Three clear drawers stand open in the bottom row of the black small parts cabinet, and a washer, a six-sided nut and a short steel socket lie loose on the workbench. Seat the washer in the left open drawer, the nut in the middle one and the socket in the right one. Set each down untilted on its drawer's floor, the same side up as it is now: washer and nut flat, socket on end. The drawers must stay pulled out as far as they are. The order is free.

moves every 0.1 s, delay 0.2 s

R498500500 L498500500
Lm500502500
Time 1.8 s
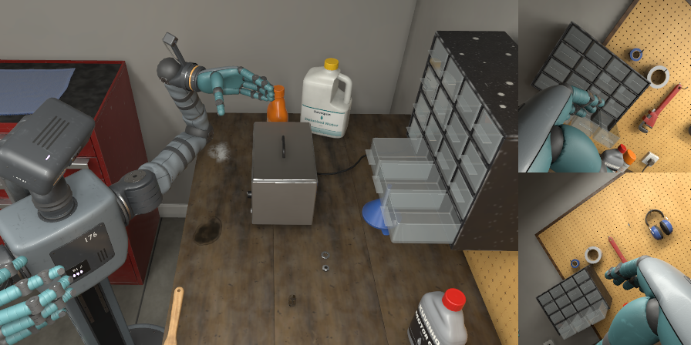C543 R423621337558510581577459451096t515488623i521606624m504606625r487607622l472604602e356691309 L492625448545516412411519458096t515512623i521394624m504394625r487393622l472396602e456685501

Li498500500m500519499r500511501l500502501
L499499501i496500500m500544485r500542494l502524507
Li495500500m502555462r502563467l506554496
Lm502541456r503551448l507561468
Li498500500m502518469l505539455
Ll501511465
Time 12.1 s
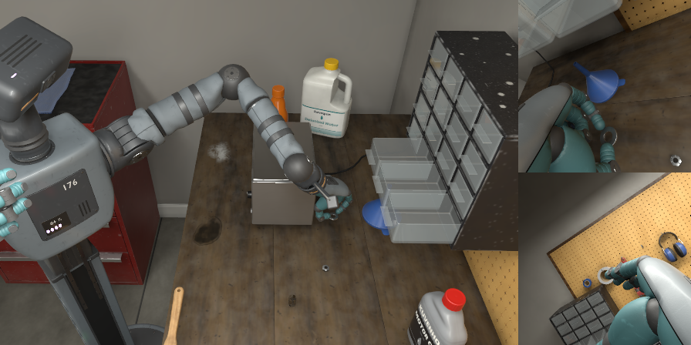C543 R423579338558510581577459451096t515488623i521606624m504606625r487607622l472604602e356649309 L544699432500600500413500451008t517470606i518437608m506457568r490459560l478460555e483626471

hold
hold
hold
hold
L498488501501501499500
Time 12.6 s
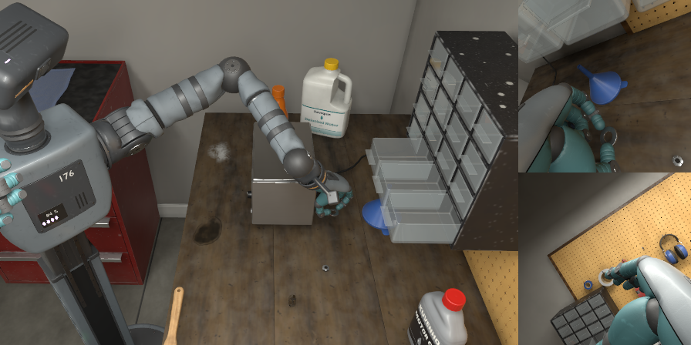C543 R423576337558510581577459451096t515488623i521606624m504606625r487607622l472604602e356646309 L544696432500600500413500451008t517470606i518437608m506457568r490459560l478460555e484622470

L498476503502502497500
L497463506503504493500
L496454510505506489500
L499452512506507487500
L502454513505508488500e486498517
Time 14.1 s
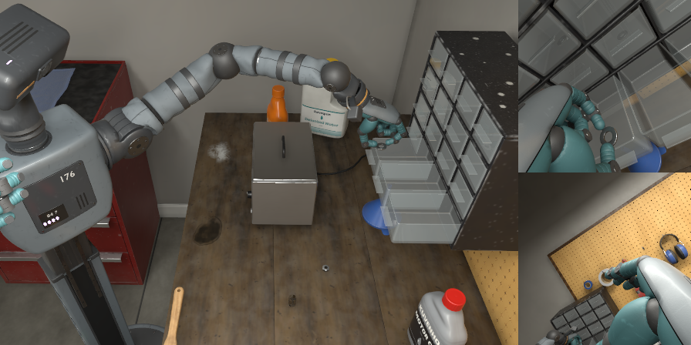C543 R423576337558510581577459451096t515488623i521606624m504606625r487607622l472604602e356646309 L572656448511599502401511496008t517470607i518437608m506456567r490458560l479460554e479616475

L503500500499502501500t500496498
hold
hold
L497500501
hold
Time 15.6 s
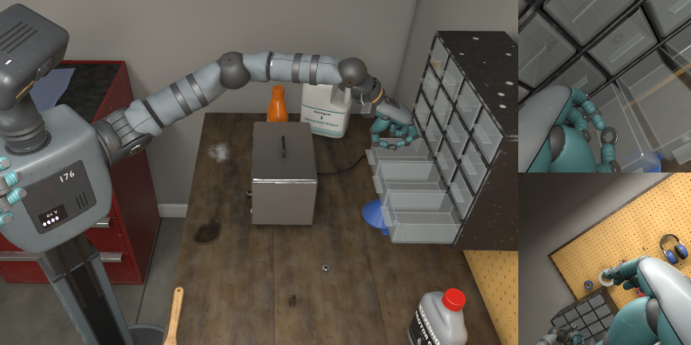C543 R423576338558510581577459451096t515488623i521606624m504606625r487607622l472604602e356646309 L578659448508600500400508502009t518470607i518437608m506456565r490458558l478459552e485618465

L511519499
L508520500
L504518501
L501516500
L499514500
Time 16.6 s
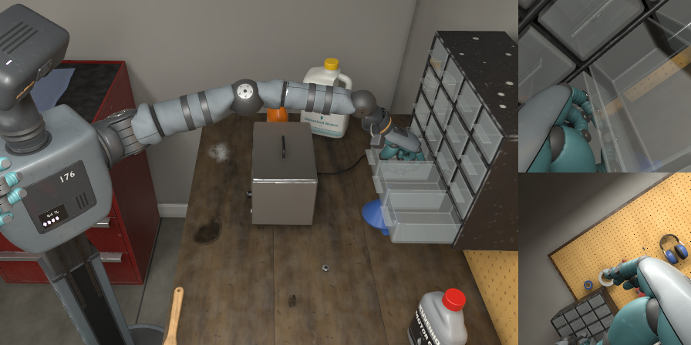C543 R423576337558510581577459451096t515488623i521606624m504606625r487607622l472604602e356646309 L585677447508600500400508503009t518470607i518437608m506456565r490458558l478459552e491628456

hold
hold
hold
L496498499
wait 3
L497498500t500497498i500503499
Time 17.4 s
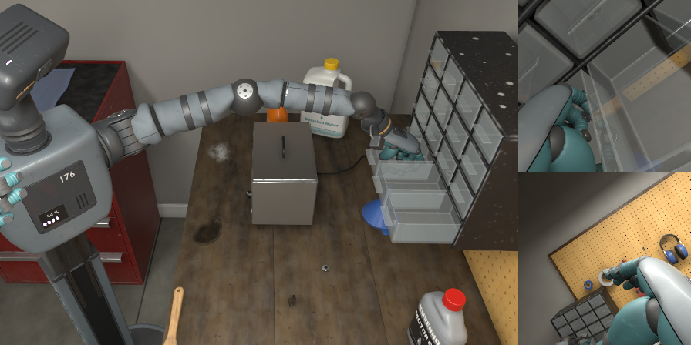C543 R423576337558510581577459451096t515488623i521606624m504606625r487607622l472604602e356646309 L585677447508600500400508503008t518470607i518437608m506456565r490458558l478459552e490628456

Lt500499500i500501500
Lt500501500i500499500
Lt500502500
Lt500503500i500497500
Lt500503500i500496500m500501504r500501503l501502502
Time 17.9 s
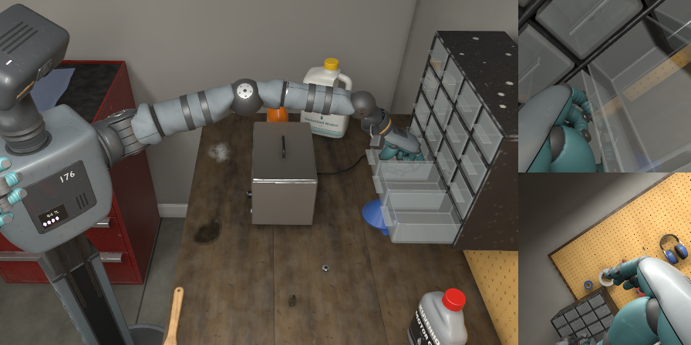C543 R423576337558510581577459451096t515488623i521606624m504606625r487607622l472604602e356646309 L585677447508600500400508503010t518471607i518437608m506456565r490458558l478459552e490628456

Li499497500m500500506r500501504l501502503
Lm500500506l500501502
Lt499500500m500500505l500500502
Lr500500502l500500502
L497497500m500500502
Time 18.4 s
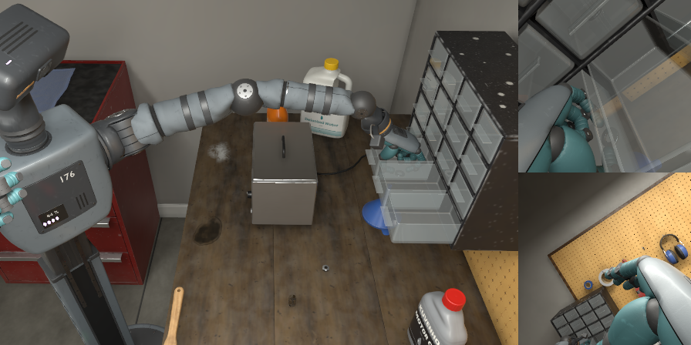C543 R423576337558510581577459451096t515488623i521606624m504606625r487607622l472604602e356646309 L585677447508600500400508503014t518474607i517433608m506456572r490459561l478460555e490628456

L496490500r500500502l500500502
L495482501500500499500m500500501r500500502
L493475501r500500502l500500502
L489471500r500500502
L482469500l501500501
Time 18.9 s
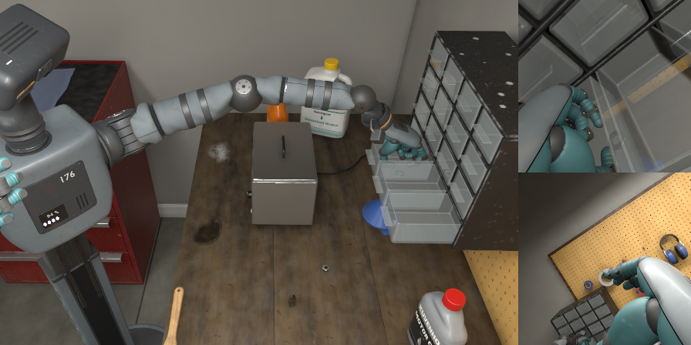C543 R423576337558510581577459451096t515488623i521606624m504606625r487607622l472604602e356646309 L585670447509600500400509503014t517474607i517433608m506457574r490459564l478461558e489624458

L476470501r500501501
L473478501500500497500t500501500
L473487499500500493500
L474491496499501492500e485516536
L477494496499501492500e489531531
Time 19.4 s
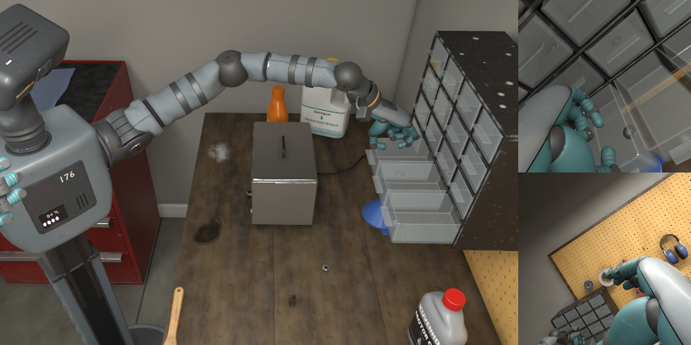C543 R423576338558510581577459451096t515488623i521606624m504606625r487607622l472604602e356646309 L574658447514599500401514502014t517473607i517433608m506457574r490460566l479460559e480618474

L481496495500501492500e495542521
L482499493500502492500
L482498493500501492500e505568496
L482498494500500492500e502554490
L475504495500500491500e493553492
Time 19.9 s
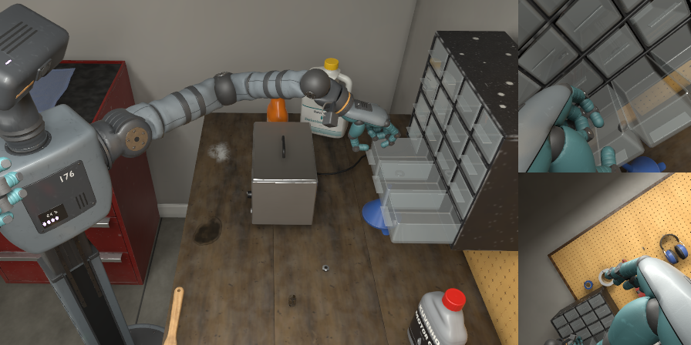C543 R423576338558510581577459451096t515488623i521606624m504606625r487607622l472604602e356646309 L566656444528596498404528504014t517474607i517433608m506457574r490460566l479460559e478639483

L462510491500501487500
L457520488500501487500
L462531485500502492500
L472540482501502500500
L484547481501502507500
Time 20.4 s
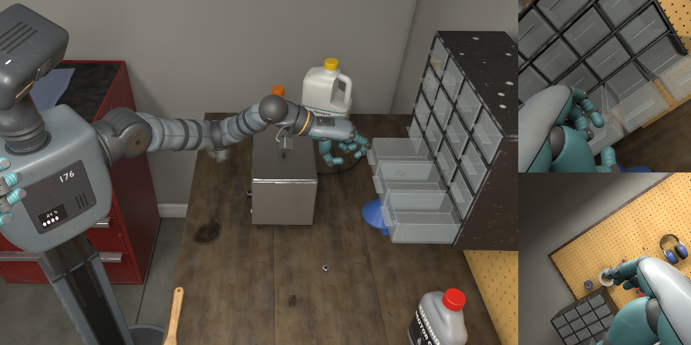C543 R423576337558510581577459451096t515488623i521606624m504606625r487607622l472604602e356646309 L550662438547588497412547504014t517474607i517433608m506457574r490460566l479460559e471672479

L493551482501502512500
L498552484502502515500
L500551485502502517500e507499493
L500550485501501517500e509499491
L500550486501501516500
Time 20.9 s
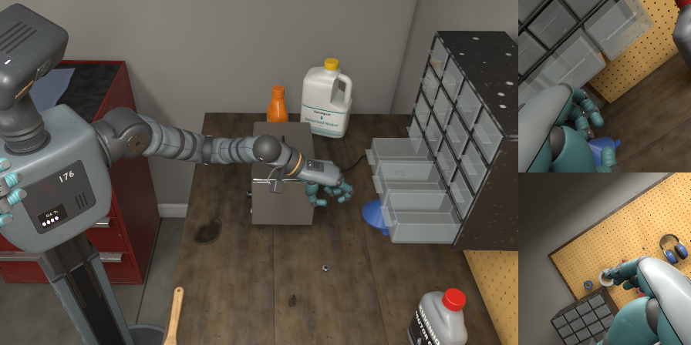C543 R423576337558510581577459451096t515488623i521606624m504606625r487607622l472604602e356646309 L543692428527596498404527509014t517474607i517433608m506457574r490460566l479460559e465682476

L499551486501501515500
L499551488501501512500
L499549492500501508500
L499540496500501504500
L498528498
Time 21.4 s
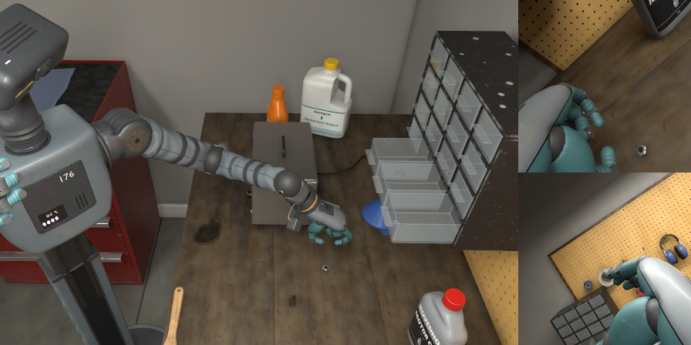C543 R423576337558510581577459451096t515488623i521606624m504606625r487607622l472604602e356646309 L543721421502600500401502511014t517474607i517433608m506457574r490460566l479460559e468686468

L499516500500500500500
L499507501
hold
hold
hold
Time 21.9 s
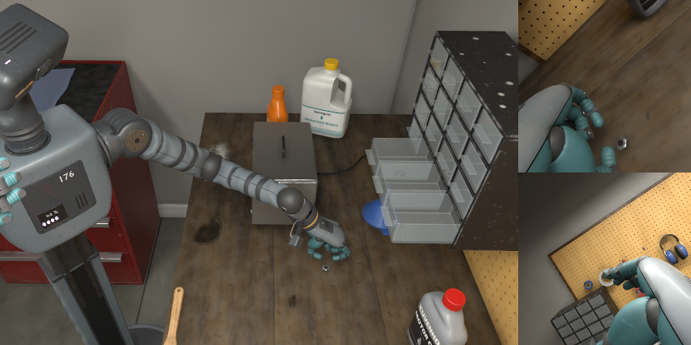C543 R423576337558510581577459451096t515488623i521606624m504606625r487607622l472604602e356646309 L543729421500600500401500511014t517474607i517433608m506457574r490460566l479460559e466688466

hold
hold
L500499501
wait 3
L499500500500494500500
L499501500500488500500
L499503500500485500500
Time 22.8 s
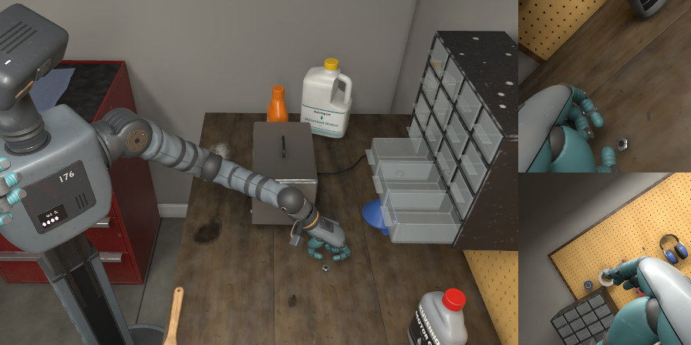C543 R423576337558510581577459451096t515488623i521606624m504606625r487607622l472604602e356646309 L543729421500600500400500510014t517474607i517433608m506457574r490460566l479460559e466688466

L499504500500482500500
L499504500500481500500
L499503500500481499500
L498503501500481499500
L498503501500481500500
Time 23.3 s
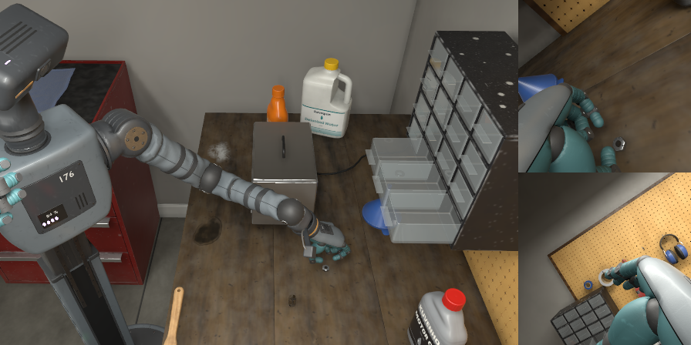C543 R423576337558510581577459451096t515488623i521606624m504606625r487607622l472604602e356646309 L543731421500600500403500475014t517474607i517433608m506457574r490460566l479460559e466692457

L499503501500481500500
L499503500500481500500
L499503500500481500500
L499504500500481500500
L499504500500481500500
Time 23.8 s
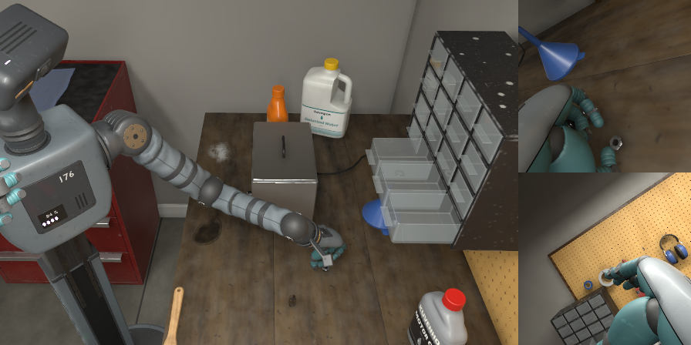C543 R423576337558510581577459451096t515488623i521606624m504606625r487607622l472604602e356646309 L543733421500600500419500442014t517474607i517433608m506457574r490460566l479460559e467693446

L499505501500481500500
L499508501500485500500
L499511501500490500500t500497500i500503500
L499512501500495500500t501495500i501505500
L498511500i501505500
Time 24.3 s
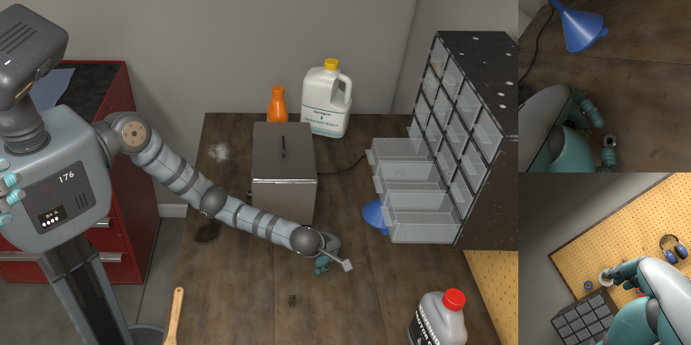C543 R423576337558510581577459451096t515488623i521606624m504606625r487607622l472604602e356646309 L543738421500600500440500420013t517473607i517433608m506457574r490460566l479460559e470692437

L498506500i500505500
L499502501t500498500i500505500
Li501505500
Lt500502499i500501499
Lt500499498i500502498m500500499r500499499l500500499
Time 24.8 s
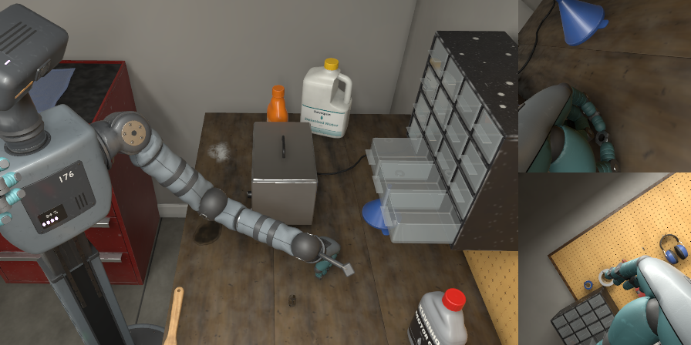C543 R423576337558510581577459451096t515488623i521606624m504606625r487607622l472604602e356646309 L543741421500600500441500419005t518469607i518440608m506457574r490460566l479460559e469692436

Lt501496497i501504497m500500497r500500497l500500497
Lt501494498
Li501505499m500500497r500500497
L499498501t500495498i501506498m500500497r500500497l501499498
L499493500m500500497r500500497l501499498
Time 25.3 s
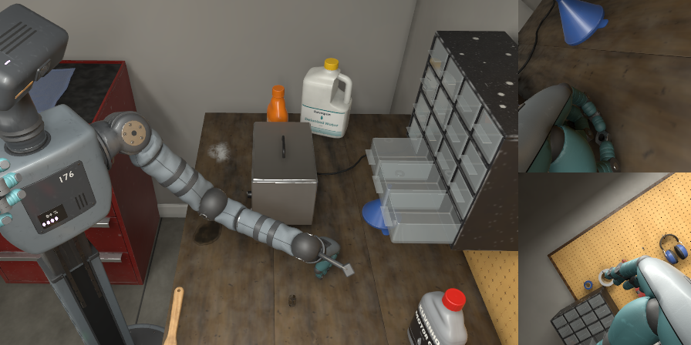C543 R423576337558510581577459451096t515488623i521606624m504606625r487607622l472604602e356646309 L543741421500600500441500419004t518468606i519440607m506457571r490460563l479460556e469692436

L499486501m500500497r500500497l500499498
L500477501
L499468501501501499500i501507497m500500497r500499497l500500498
L498457500502503498500e508493507
L498449501503506496500m500500497l500499498
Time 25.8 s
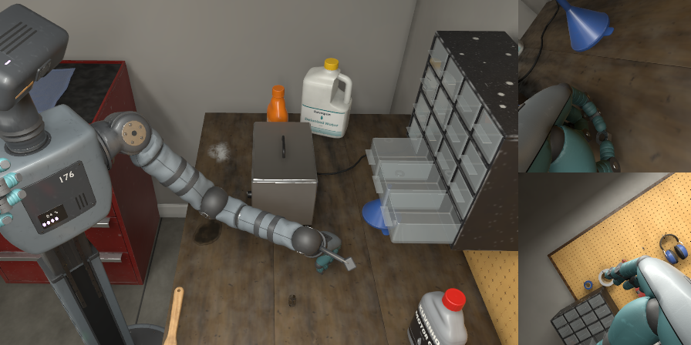C543 R423576337558510581577459451096t515488623i521606624m504606625r487607622l472604602e356646309 L543734421500600500441500420004t518467606i519440608m506457567r491460559l479459554e470691437

L498447501504510494500m500499498r499499498
L498448501505513492500
L498449501506515491500
L497450502506515491500m500499499r500498499l500500499
L497451502506515491500
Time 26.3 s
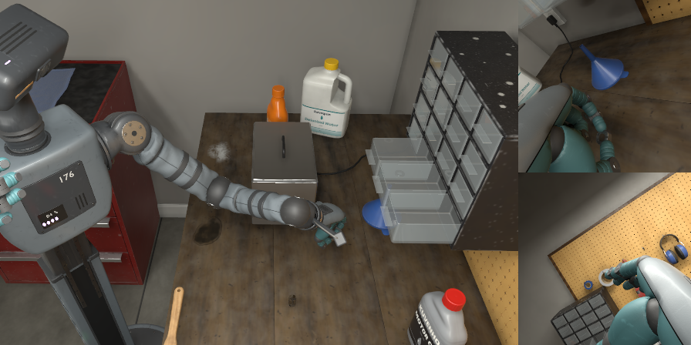C543 R423576337558510581577459451096t515488623i521606624m504606625r487607622l472604602e356646309 L543706421512599506428513431004t518467606i519440608m506456564r490458556l478458552e473688443

L498451502506515491500
L499450502506515491500e511484514
L500450502506515491500e512481513
L507452502505516494500e513479510
L515454502504517497500
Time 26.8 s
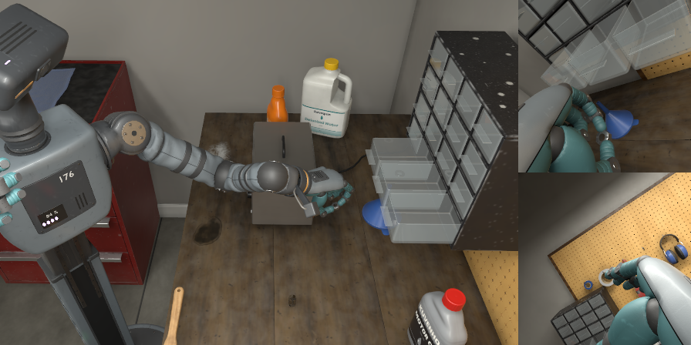C543 R423576337558510581577459451096t515488623i521606624m504606625r487607622l472604602e356646309 L544676422533593512415535460005t518467606i519440608m506455563r490457555l478458551e479680453

L525461502503517502500
L533470502501516507500
L539480502499514511500
L541488502499512513500
L536495501499510513500
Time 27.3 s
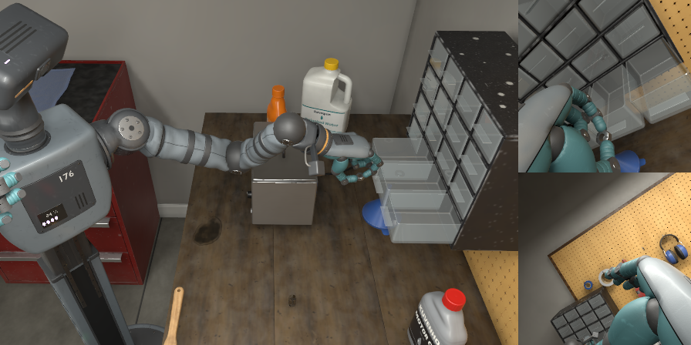C543 R423576337558510581577459451096t515488623i521606624m504606625r487607622l472604602e356646309 L559657423529596505405529488005t518467606i519440608m506455563r490457555l478458551e488665451

L531499500498508512500
L525500500498506509500
L518500500499504507500
L510501499500502504500
L503501499
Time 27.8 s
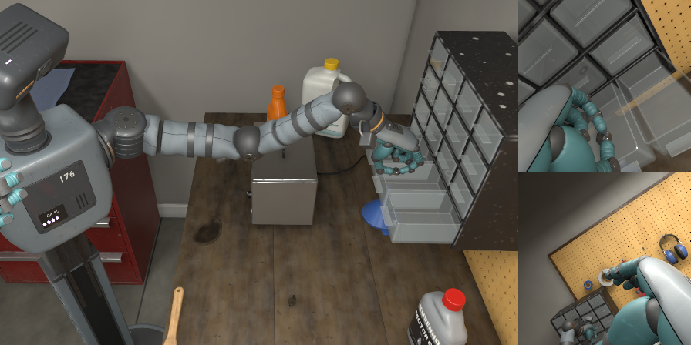C543 R423576337558510581577459451096t515488623i521606624m504606625r487607622l472604602e356646309 L574656423510600500400510501005t518467606i519440608m506455563r490457555l478458551e493650443

hold
hold
L498500500500500500500
hold
L500503500
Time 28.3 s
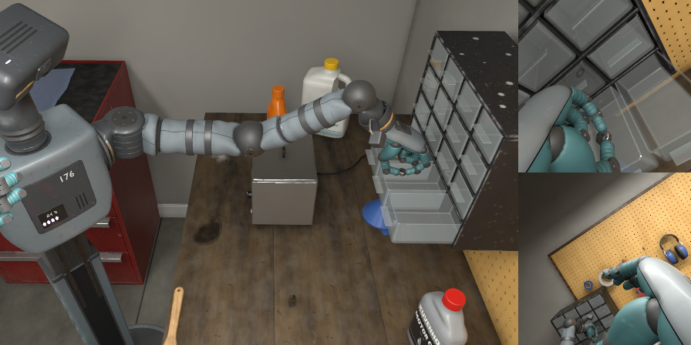C543 R423576337558510581577459451096t515488623i521606624m504606625r487607622l472604602e356646309 L576656423507600500400507502005t518467606i519440608m506455563r490457555l478458551e493644440

L504509500
L508516500
L512519500
L512520501
L509520501
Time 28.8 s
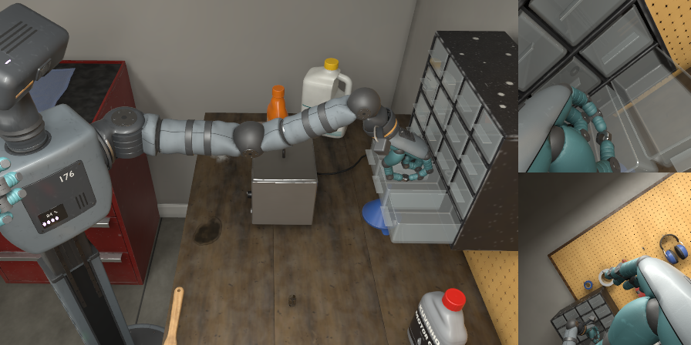C543 R423576337558510581577459451096t515488623i521606624m504606625r487607622l472604602e356646309 L579662423507600500400507503005t518467606i519440608m506455563r490457555l478458551e493644439

L505519500
L502518500
L499516500
L498514500
L498511501
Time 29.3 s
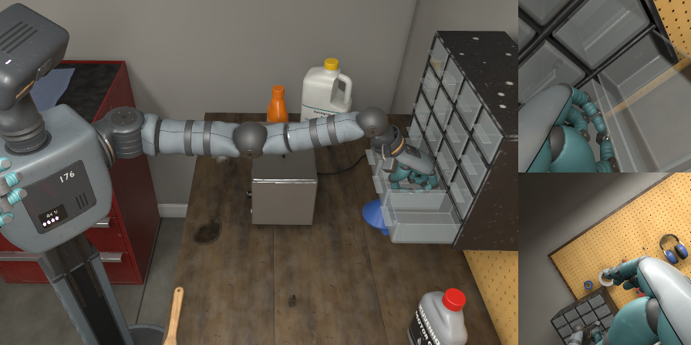C543 R423576337558510581577459451096t515488623i521606624m504606625r487607622l472604602e356646309 L584673423507600500400507503005t518467606i519440608m506455563r490457555l478458551e493642437

L497509501
L497505501
hold
hold
hold
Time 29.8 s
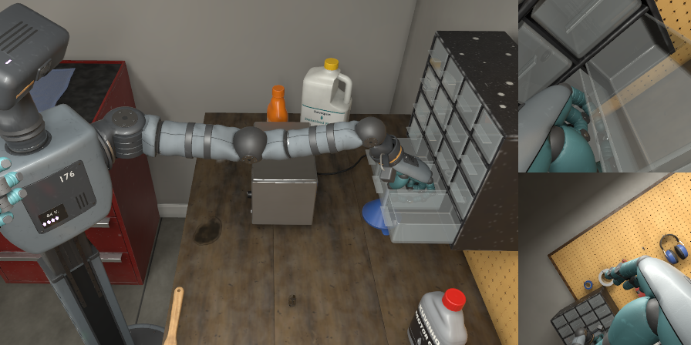C543 R423576337558510581577459451096t515488623i521606624m504606625r487607622l472604602e356646309 L585678423507600500400507502005t518467606i519440608m506455563r490457555l478458551e493646437

hold
L495500500
hold
L496500500
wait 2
L497499500t500498499i500504498
Lt500499500i500501500
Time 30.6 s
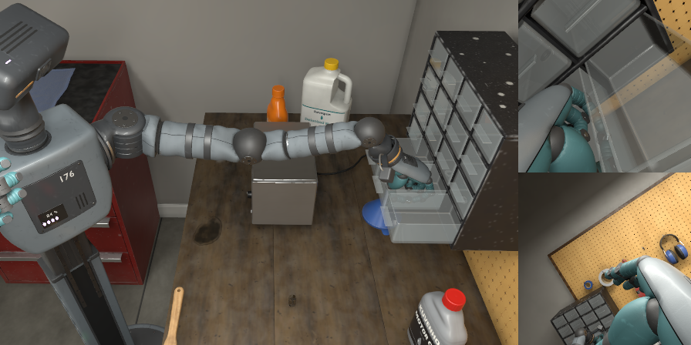C543 R423576337558510581577459451096t515488623i521606624m504606625r487607622l472604602e356646309 L584678423507600500400507502005t518467606i519440608m506455563r490457555l478458551e493647438

Lt500501500i500499500
Lt500502500i500498500
Lt500503500i500498500
Lt500503500i500497499
Lt500504501i500497500
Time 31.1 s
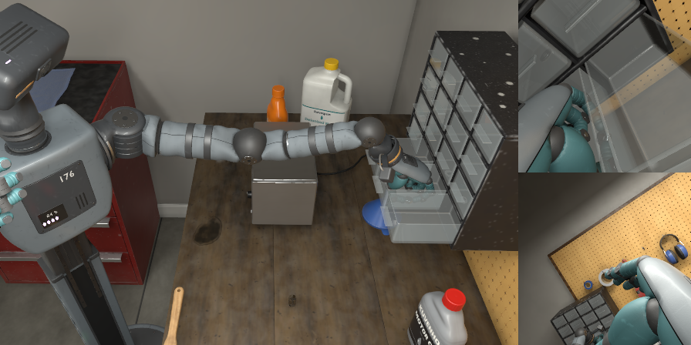C543 R423576337558510581577459451096t515488623i521606624m504606625r487607622l472604602e356646309 L584678423507600500400507503007t518469606i518438608m506455563r490457555l478458551e493647438

Lt500504500i500498500
hold
hold
L497491501499500500500t500501500
L497482501
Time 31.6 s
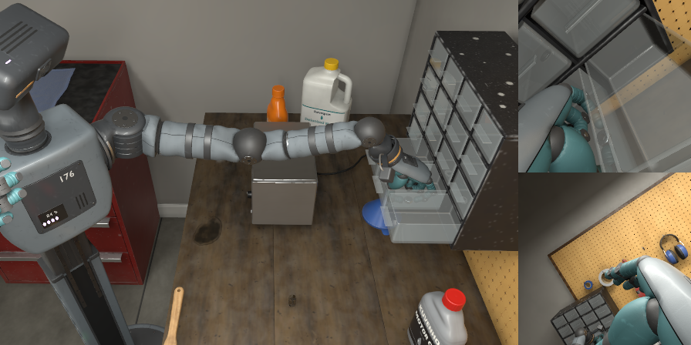C543 R423576337558510581577459451096t515488623i521606624m504606625r487607622l472604602e356646309 L584678423507600500400507503013t518473606i518435608m506455563r490457555l478458551e493647438

L495475501t500499501i500499500m500501504r500502504l500501503
L492472501t499498501i499499500m500502507
L485470501t499498500m500502507r500502507l501502506
L479470501m500500506l500501503
L475476500500500497500m500500505r500500503l500500503
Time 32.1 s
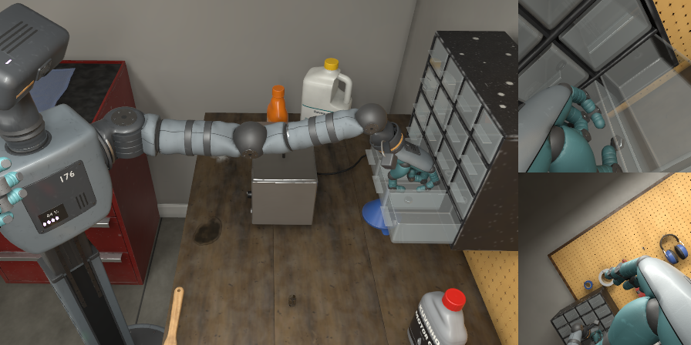C543 R423576337558510581577459451096t515488623i521606624m504606625r487607622l472604602e356646309 L583666423507600499400507503012t518473607i518435608m506456568r490459559l478459553e493643438

L473482498500500493500r500500502l500500502
L471488497500500491500t500504500i500497500r500500502
L469494495499500488500r500500502
L468498494499500486500r500500502l501500501
L463501492499500484500
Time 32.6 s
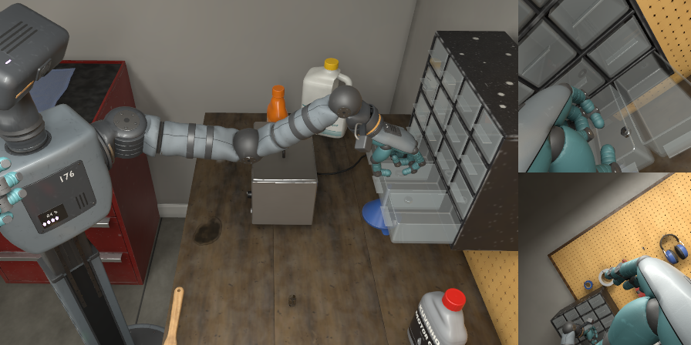C543 R423576337558510581577459451096t515488623i521606624m504606625r487607622l472604602e356646309 L570656422519598500402519502014t518474606i517433608m506457574r490459564l478460558e491658448

L458504490499500483500e481533525
L454511488500500484500l500501501e478533522
L452518486500500486500
L455526484499500492500t499500500
L460533483499500499500
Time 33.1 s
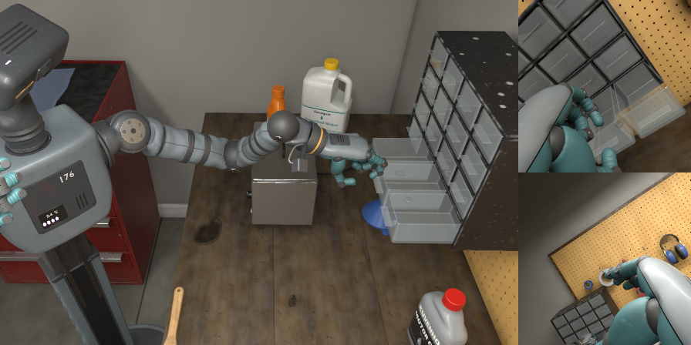C543 R423576337558510581577459451096t515488623i521606624m504606625r487607622l472604602e356646309 L552658417545589499411545502016t518476606i517431608m506457574r490459566l479461559e482673458

L468540483500500507500
L475544483500500512500
L480546484500500516500
L482547484501500518500
L482547484501501518500e492510488
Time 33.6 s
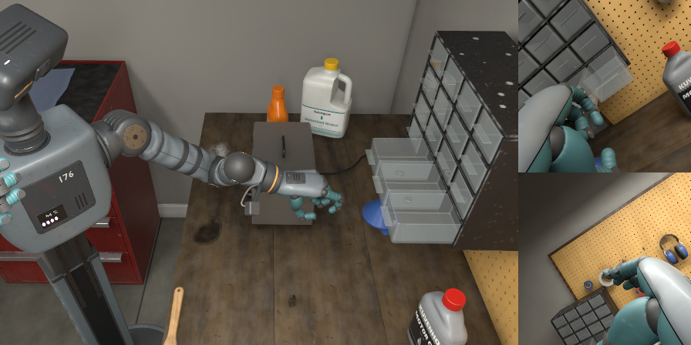C543 R423576337558510581577459451096t515488623i521606624m504606625r487607622l472604602e356646309 L533676408544590498410544502016t517475606i517431608m506457574r490459566l478461560e472686458

L482547485500501517500
L483547486500500517500
L485548487500500516500
L489547490500500512500
L492545494500500507500
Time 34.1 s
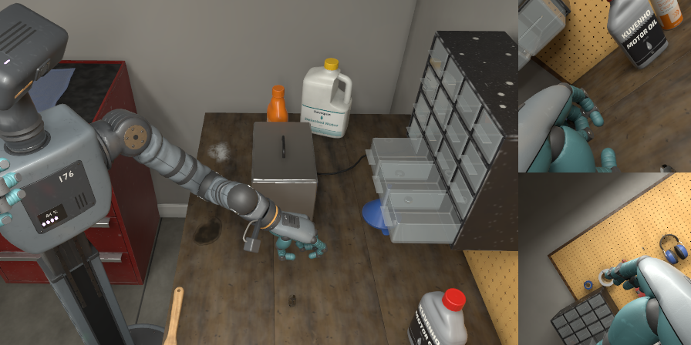C543 R423576337558510581577459451096t515488623i521606624m504606625r487607622l472604602e356646309 L522705398509600499400509502016t517475606i517431608m506457574r490459566l478461560e465694451

L496535497500500503500
L498523500
L499512501
hold
hold
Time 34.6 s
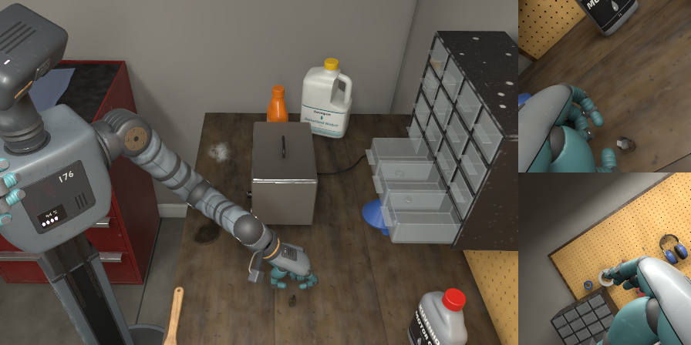C543 R423576337558510581577459451096t515488623i521606624m504606625r487607622l472604602e356646309 L518725396499600500400499502016t517475606i517431608m506457574r490459566l478461560e459698451

hold
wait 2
L501499501
L502499502
hold
hold
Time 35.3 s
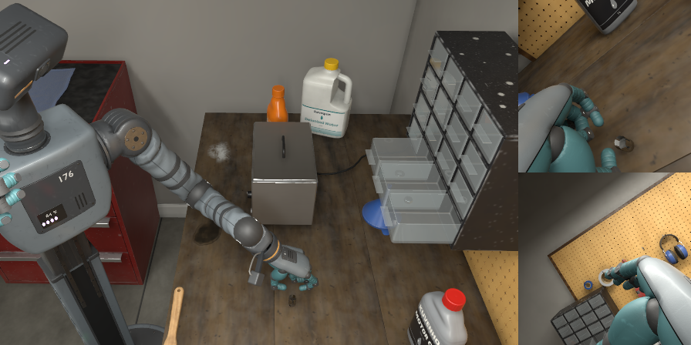C543 R423576337558510581577459451096t515488623i521606624m504606625r487607622l472604602e356646309 L519725396500600499400500502016t517475606i517431608m506457574r490459566l478461560e459698451

hold
L499506501500500495500
L499512500500500489500
L498516500500500488500
L498518501500500490500e490504507
L498517501500500494500
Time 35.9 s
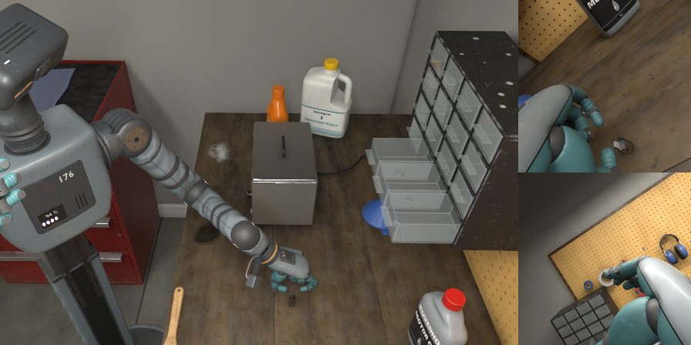C543 R423576337558510581577459451096t515488623i521606624m504606625r487607622l472604602e356646309 L520727396508600500400508502016t517475606i517431608m506457574r490459566l478461560e457699453

L499515501t500498500i500503500
L500513500t501495500i501505500
L499511501i501505500
L499506501i500505500
Lt500498500i500505500
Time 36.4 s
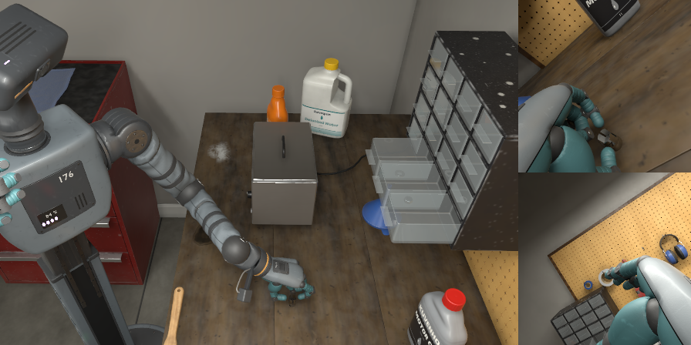C543 R423576337558510581577459451096t515488623i521606624m504606625r487607622l472604602e356646309 L520737396517599500402517502011t517472606i518435608m506457574r490459566l478461560e452701455

Lt500503500i500501499
Lt500500499i501502498m500500499r500500499l501500499
Lt500497498i501504497m500500497r500500497l501500497
Lt500495498i501505497
Li500505498m500500497r500500497l501500497
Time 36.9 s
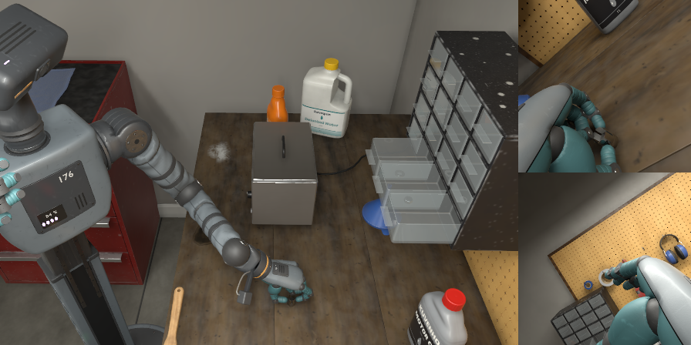C543 R423576337558510581577459451096t515488623i521606624m504606625r487607622l472604602e356646309 L520738396517599500401517502010t517472606i518438607m506457574r490459566l479461559e452701455

Lt501495499i501506498m500500497r500500497l501499497
Lt500496499m500500497
L500493501i501507498m500500497r500500497l500500498
L500486501t500496498m500500497r500500497l500500498
L500477501
